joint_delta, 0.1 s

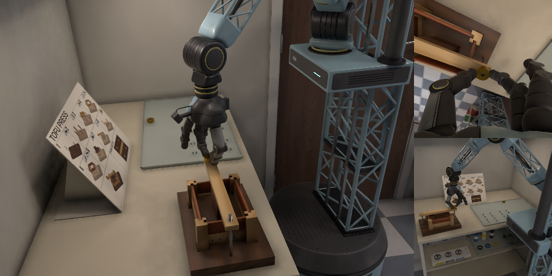R joints -49 42 -16 97 16 43 95, 614 427 162, 0 1 -100, 33 -94 0, 25, tips 0 -26 175, 30 94 176, 0 23 178, -30 97 176. Torso joints 581. Camera 752 1290 687, -13 -87 -48, -98 18 -4

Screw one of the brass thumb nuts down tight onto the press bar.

R459509442500555510689485t500519493i500500500m500472488r500500500
